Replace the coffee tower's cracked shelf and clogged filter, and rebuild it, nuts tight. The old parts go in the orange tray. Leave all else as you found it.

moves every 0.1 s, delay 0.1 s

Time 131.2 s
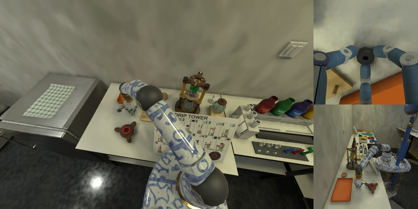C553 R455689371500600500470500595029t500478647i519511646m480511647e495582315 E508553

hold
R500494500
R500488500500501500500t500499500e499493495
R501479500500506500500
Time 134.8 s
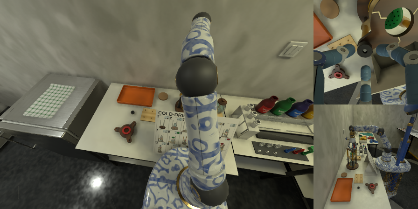C553 R544608381500600500543500410038t500473647i523513646m477513647e525547302 E508553

R500501501500505500500
R500502501500511500500
R500504501500518500500
R500506502500521500500
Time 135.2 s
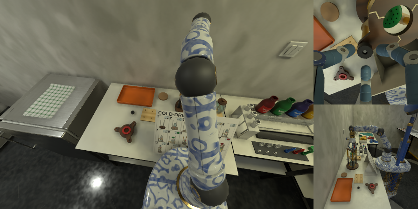C553 R544609382500600500536500407038t500473647i523513646m477513647e524547302 E508553

R500510501500515500500
R500512500t500503500i498499500m503498500
R500508499t500505500i496498500m505497500
Rt500505500
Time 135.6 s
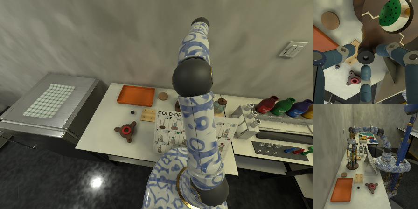C553 R544613382500600500516500401035t500474647i522513646m478513647e523548303 E508553

Rt500505500i496498500m505497500
Rt500505500i496497500m502499500
Rt500505500i496497500m500500499
Rt500501500i496497500m500500499
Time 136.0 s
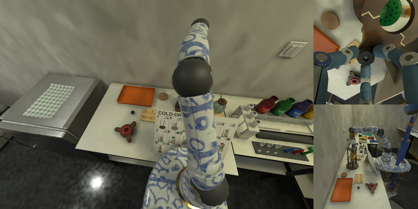C553 R544614382500600500516500401026t500480647i518510647m481511647e523548303 E508553

Rt500506497i493496497m509495496
Rt500518491i479488487m525486486
Rt500525486i471483479m532481478
hold
Rt500523487i472485480m530482479
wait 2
R500499500500499500500
R500499500500497500500
R500499500500493500500
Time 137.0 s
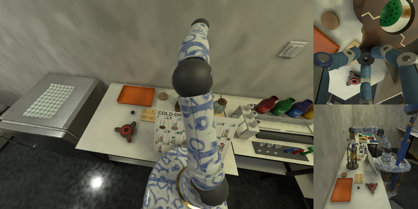C553 R544614382500600500516500401020t500483646i515508646m483510646e523549303 E508553

R500499500500488500500t500523486i472485479m531482478
R500499500500483500500t500524486i471485479m532481477
R500499500500480500500t500524485i470484477m533481476
R500499500500478500500t500525485
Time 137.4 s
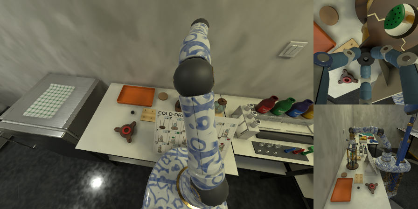C553 R544614382500600500532500405020t500483646i515509646m482510646e523548303 E508553

R500499500501477500500i469483476m534480474
R500499500501475500500t500526484
R500499500500472500500i468483475m535479473
R500499500500465500500t500527483i468482474m536479472
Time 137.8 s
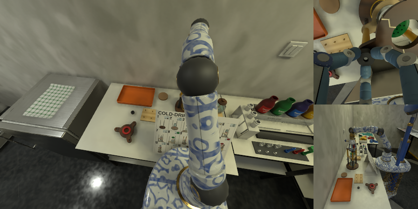C553 R544614382500600500562500421020t500483646i515509646m482510646e525547302 E508553

R500498499501456500500i467482473m537479471
R500498499501449500500t500529481i465481470m538478468
R500498500501447500500t500531479i464481468m539477466
R501498500501447500500
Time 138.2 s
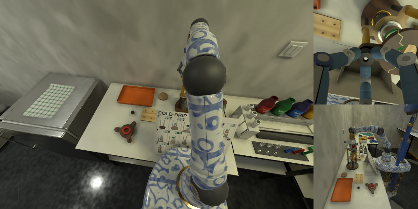C553 R544614382500600500596500471020t500483646i515508645m482510646e529546302 E508553

R501498499501447500500
R501498499501447500500
R502498500500447500500
R502498500500446500500e505499500
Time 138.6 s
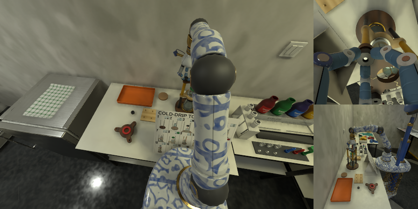C553 R544614382500600500589500546020t500483646i514508645m482509646e533545301 E508553

R502498500501447500500
R502498500501447500500
R502498500501447500500
R502498501501446500500
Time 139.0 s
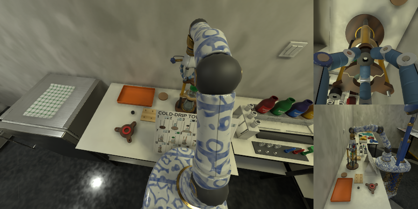C553 R544614382500600500531500595020t500483646i514508645m482509646e535544301 E508553

R502498501501446500500
R502498501500447500500
R502498501500447500500
R502498501500447500500
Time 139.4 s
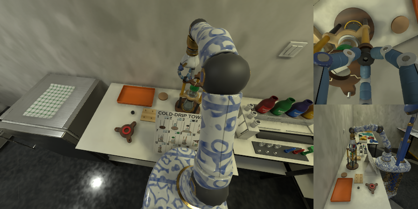C553 R544614382500600500455500589020t500483645i515508645m482510646e539544300 E508553

R502498501500447500500
R502498501500447500500
R501498501501447500500
R501498501501447500500
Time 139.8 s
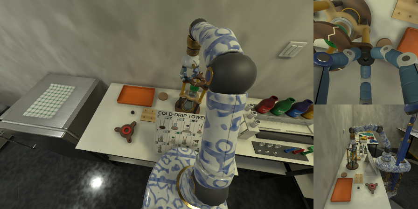C553 R544614382500600500405500533020t500483645i515508645m482510646e542544300 E508553

R501497501500447500500
R501497501500447500500
R500498501500447500500
R500497500500458500500t499530480m539477467
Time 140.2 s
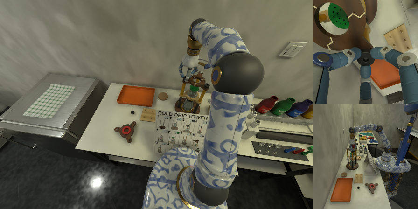C553 R544614382500600500410500457020t500484645i514509645m482510646e545543300 E508553

R500497500500479500500
R500498500500494500500
hold
hold
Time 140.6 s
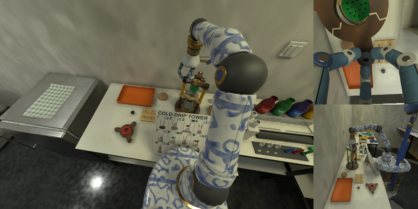C553 R544614382500600500432500426020t500484645i514509645m482510646e547544300 E508553

R499497500500501500500t499516492i479489487m523487487
R499497500500502500500t500499500i499500500m501500500
R499498500500513500500i501500500m499500500
R499498500500533500500t500499500i501501500m499500500
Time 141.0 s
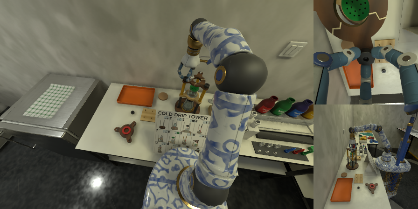C553 R544614382500600500430500428023t500482646i516509646m481511647e547544300 E508553

R499499500500548500500t500499499i500501499m498500499e489500500
R499500500500553500500t500498499i500502499m498500499
R499500500499554500500t500495500i503504499m496502499
R500500500499554500500t500494501i504504500m497502500
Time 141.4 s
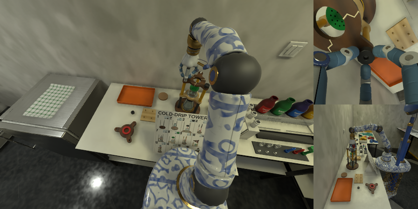C553 R544613382500600500401500488028t500479645i518510646m479511646e544543300 E508553

R500500500500554500500i504502501m498501501
R500500500500553500500
R500500500500553500500
R500500500500553500500m501500500
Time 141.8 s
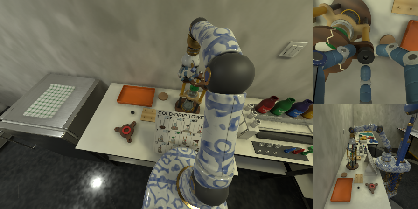C553 R544613382500600500421500561036t500474646i523513647m477513647e541544300 E508553

R500500499500553501500
R501500499500554501500
R501500500499554500500
R500500500499553500500
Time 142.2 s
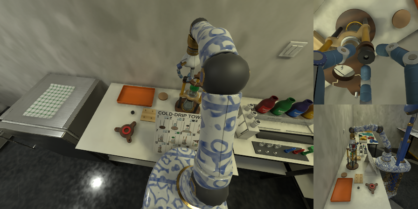C553 R544613382500600500487500599036t500474646i523513647m477513647e538544300 E508553

R500500500500553500500
R500499500500554500500
R500499500500554500500e489502502
R500500500500553500500
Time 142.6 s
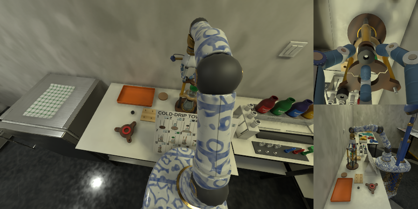C553 R544613382500600500553500585036t500474646i523513647m477513647e535544301 E508553

R500500500500553500500
R500500500500553500500
R500500500500553500500
R500500500499553500500
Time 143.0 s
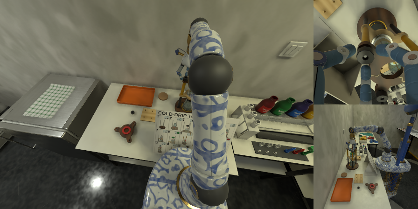C553 R544613382500600500599500515036t500474646i523513647m477513647e531545301 E508553

R500500500499554501500
R501500500500554500500
R500500499500554500500t500505500i495497500m505497500
R500500500500553500500e487505502
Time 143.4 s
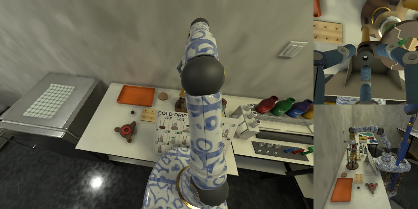C553 R544613382500600500580500440036t500474646i523513647m478513647e527546302 E508553

R500500500499541500500t500505500i495497500m505497500
R500500500499520500500t500505500i495497500m505497500
R500499500500493500500t500505500i497499500m505497500
R500499500501466500500t500503499i495498498m504497498
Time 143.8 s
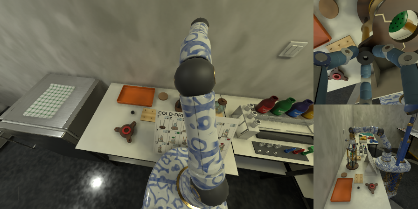C553 R544613382500600500546500411025t500479647i518510647m482510647e524548303 E508553

R500500500501449500500t500509496i487493493m513493493
R500500499501443500500t500514492i481488488m520489487
R500499499501442500500t500517491i479487486m523488486
R500499499500442500500i479487487
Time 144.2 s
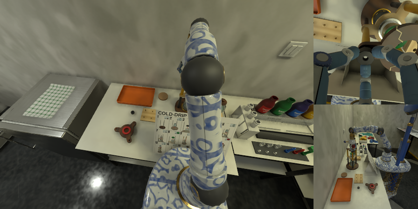C553 R544614382500600500593500463022t500481646i517509646m484509646e527546302 E508553

R500498499500442500500
R500498499501443500500m521488487
R500498499501443500500
R501498499500443500500
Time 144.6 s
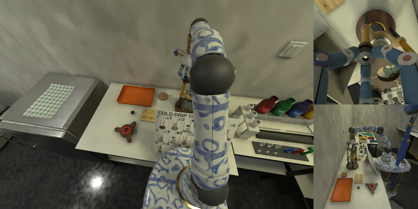C553 R544614382500600500589500545022t500481646i517509646m484509646e532545301 E508553

R501498499500442500500
R501498499501442500500
R501498499501442500500
R501498500500443500500
